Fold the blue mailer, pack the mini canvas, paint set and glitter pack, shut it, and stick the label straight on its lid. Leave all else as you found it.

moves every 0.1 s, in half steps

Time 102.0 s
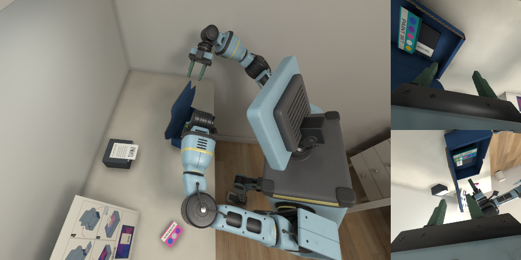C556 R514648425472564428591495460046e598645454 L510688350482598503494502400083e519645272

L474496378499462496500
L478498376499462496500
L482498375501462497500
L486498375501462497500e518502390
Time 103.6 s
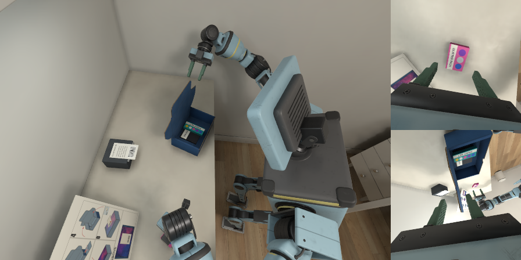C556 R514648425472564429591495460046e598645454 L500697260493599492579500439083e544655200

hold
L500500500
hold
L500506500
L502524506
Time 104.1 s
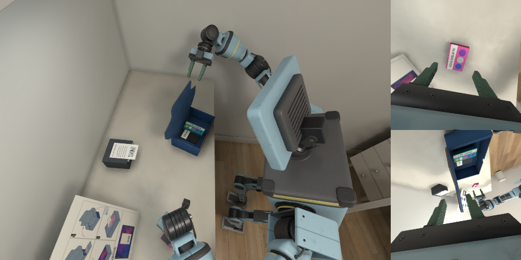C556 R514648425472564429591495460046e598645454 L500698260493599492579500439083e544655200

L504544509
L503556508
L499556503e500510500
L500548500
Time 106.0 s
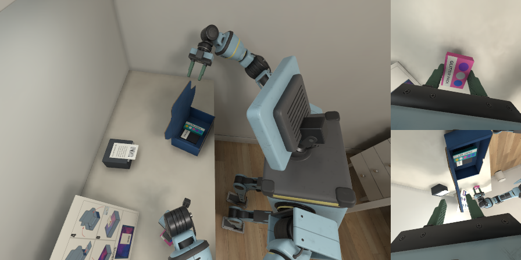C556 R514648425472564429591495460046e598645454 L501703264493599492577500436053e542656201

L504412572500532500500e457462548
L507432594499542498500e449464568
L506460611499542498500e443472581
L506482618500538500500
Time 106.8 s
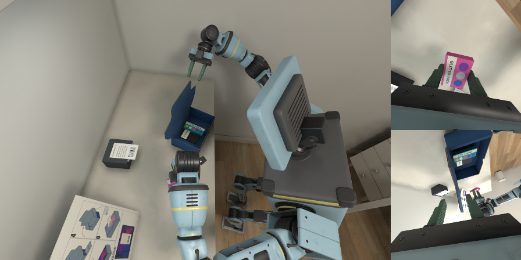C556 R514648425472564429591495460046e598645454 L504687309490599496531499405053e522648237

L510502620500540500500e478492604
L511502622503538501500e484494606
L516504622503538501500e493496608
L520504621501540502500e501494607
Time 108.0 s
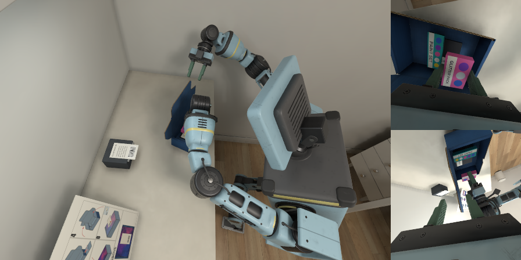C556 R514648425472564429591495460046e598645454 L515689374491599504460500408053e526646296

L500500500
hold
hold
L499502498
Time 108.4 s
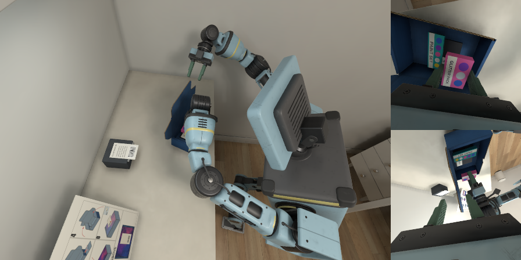C556 R514648425472564429591495460046e598645454 L515690374491599504460500408053e526646296

L499518498
L500536500
L500554500
L500564500
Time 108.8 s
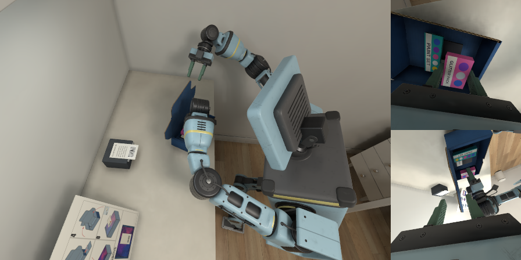C556 R514648425472564429591495460046e598645454 L515697374491599504460500408053e525650295

L500562500
L498552501
L499538498
L500524500
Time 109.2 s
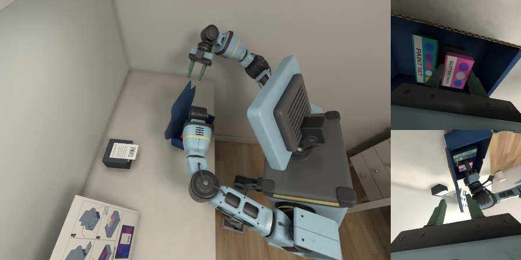C556 R514648425472564429591495460046e598645454 L515708374491599504460500408053e525656295

L500512500
L500506500500500500511
hold
hold
hold
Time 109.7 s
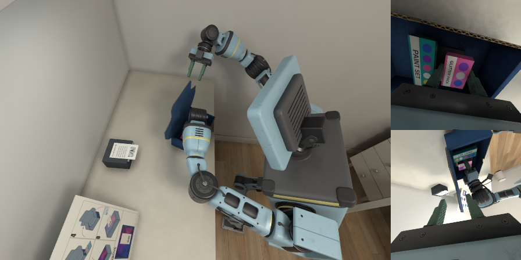C556 R514648425472564429591495460046e598645454 L515710374491599504460500408053e525657295

hold
hold
hold
hold
L500498500
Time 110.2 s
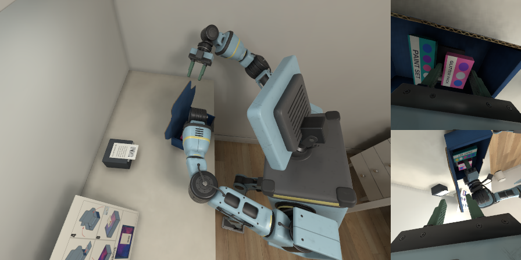C556 R514648425472564429591495460046e598645454 L515710374491599504460500408064e525657295

L500486500
L500468500
L500444500
L500424500
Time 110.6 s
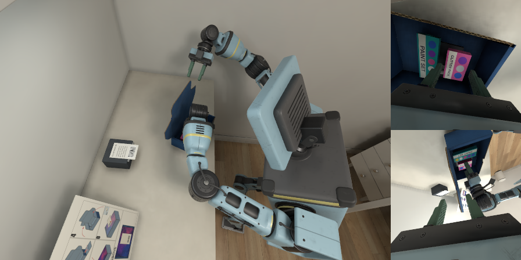C556 R514648425472564429591495460046e598645454 L515701374491599504460500408064e525653295

L502424499
L501436494502496499500
L502444470510478486500
L501446440517460472460
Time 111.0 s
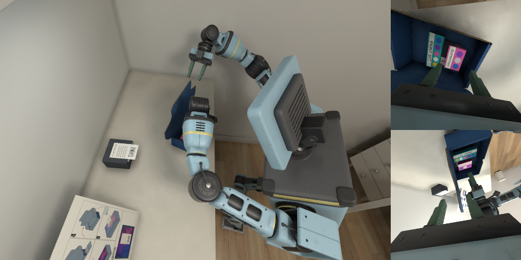C556 R514648426472564428591495460046e598645454 L515687370497600508471507405064e524647292

L496450418523448463460
L490454416525444462460
L480460415524444460472
L469468417526444459500
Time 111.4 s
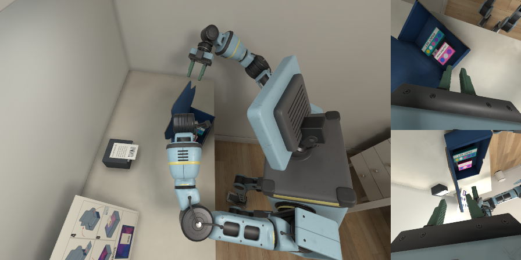C556 R514648425472564428591495460046e598645454 L512677352517594529515527405020e518650268

L456474426526442459500
L446478440524444460500
L436482468525446462500
L426486494525446462500e504524466
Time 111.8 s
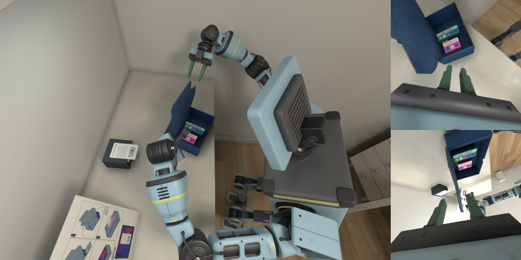C556 R514648425472564429591495460046e598645454 L499673342525580555561532427020e518658249

L419490515523446463500e500518493
L418492528523448466500e498518508
L432494528517458472500
L449494522514470481500
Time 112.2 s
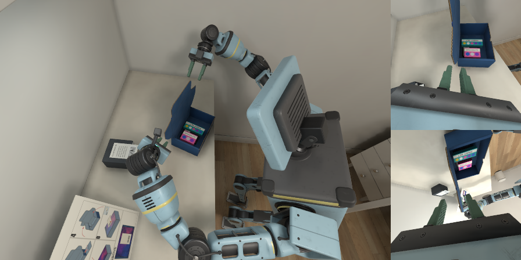C556 R514648425472564429591495460046e598645454 L484671347520565573587522457020e518661249

L474498512508484490500
L491500504
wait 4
L501500502
hold
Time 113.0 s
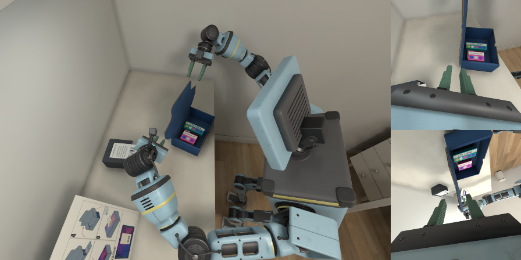C556 R514648425472564429591495460046e598645454 L481671348518563576590521461020e518662250

hold
hold
R491518479
R482538459
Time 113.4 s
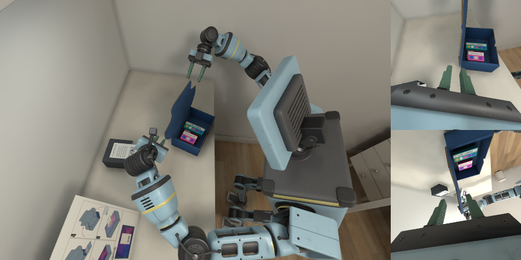C556 R513651422472564429591495460046e598646454 L482671348518563576590521461020e518662250

R478548449
R481544453
R485536459
R488528467500498500460
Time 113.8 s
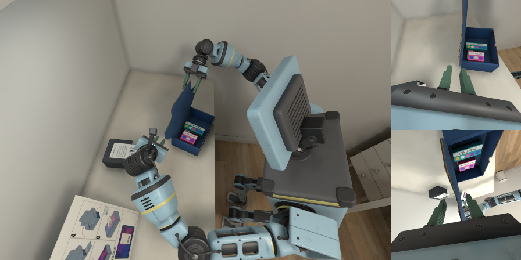C556 R509659414472564429591495460046e596651454 L482671348518563576590521461020e518662250

R492516481500498500460
R496506493500500500460
R499502498500502500469
R503502498501500502500
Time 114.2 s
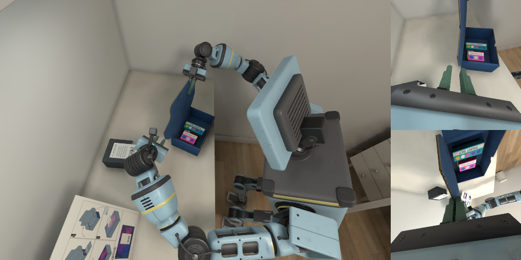C556 R508661411472564428591495460003e595652454 L482671348518563576590521461020e518662250

R516500494506500513500
R528502488512500526500e555500528 L499500506
R536504486514500532500 L508500523
R536506486513500530500 L518500538
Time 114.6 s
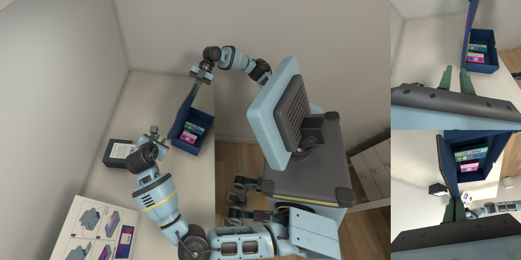C556 R513661409462564433591512460003e605652458 L482671350518563576590521461020e518662252

R522506493508500519500 L523500545
L524502539500500500512
L525506519
R498502501 L528508498500500500526
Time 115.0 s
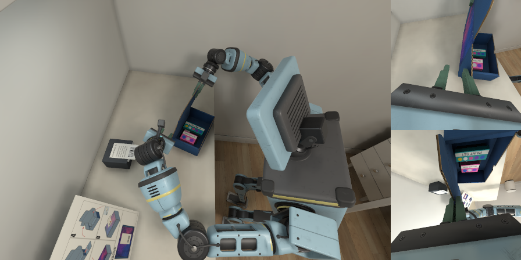C556 R516662407458563435590520461003e609653460 L488671357518563576590521461038e518663255

L529508497
L532508508500500500511
L532506519
L530506528500502500505
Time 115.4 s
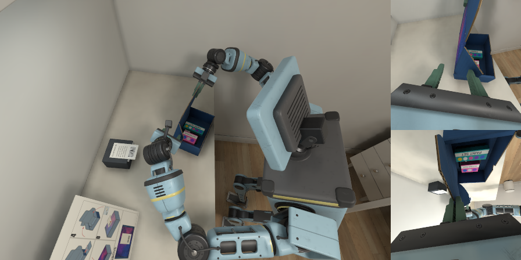C556 R516662407458563434590520462003e609653460 L494672359518562576590521462059e518664253

L530504538
L528504542498502501497
L524502544497506499500
L517500544498512501480
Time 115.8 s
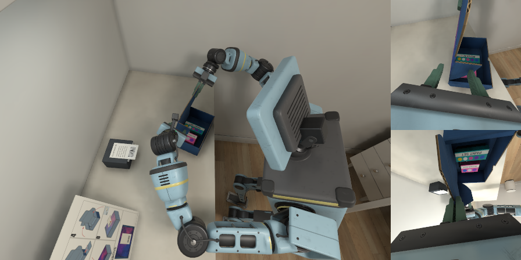C556 R516662408457563435590520461003e609653460 L500673368521564574588520458050e517664259

L507498536498510501500
L498496526500504500460
L494496513500504500463
L496496505500506500500
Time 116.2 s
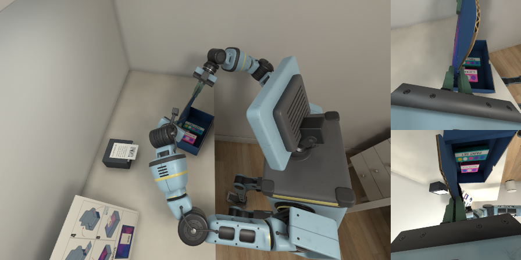C556 R516662408457563435590520461003e610653460 L499672372524564573586521453006e518662266

L502500503500506500500
hold
hold
R500500500500500500517
R504494507
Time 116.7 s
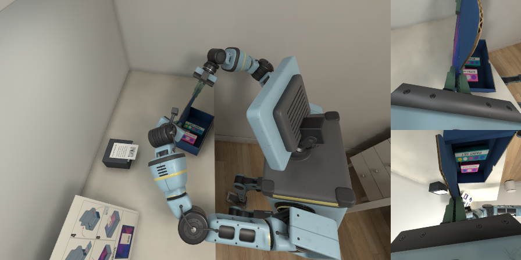C556 R516662408458563435590520461003e610653460 L500672372525564572585520452006e518662267

R515476526 L503500501
R527456547
R528454556
R516470557
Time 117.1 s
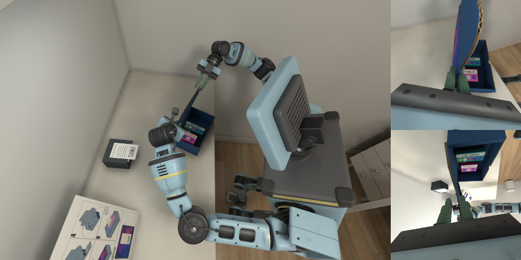C556 R521655416457563435590520461020e613652461 L500672372525564572585521452006e518662267

R491508559
R470546556e489508498
R473580542
R488588525501500502512
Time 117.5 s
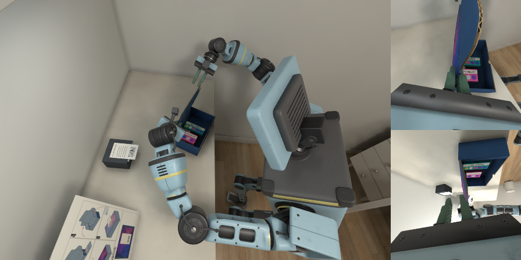C556 R517662427458563435590520461020e612654461 L500672372526564572585520452006e518662267

R510564508
R522526493500500500517
R523506480
R514506471500500500511
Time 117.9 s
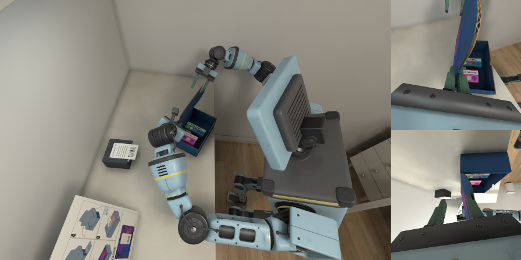C556 R520671427457563435590521461046e617658463 L500672372526564572585520451006e518662267

R506506462
R500504457500500500504
R492502452
R487500448500500500497e481494496
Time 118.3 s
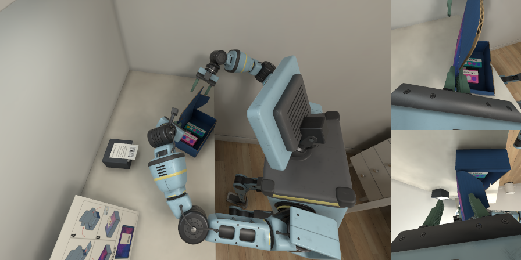C556 R521672419457563435590521461060e617658463 L499672372526564572585520451006e518662267

R483500449502494499500e470492491 Le499494498
R479498454502488499479e458494487
R476496468500490500500
R477498484500496500460
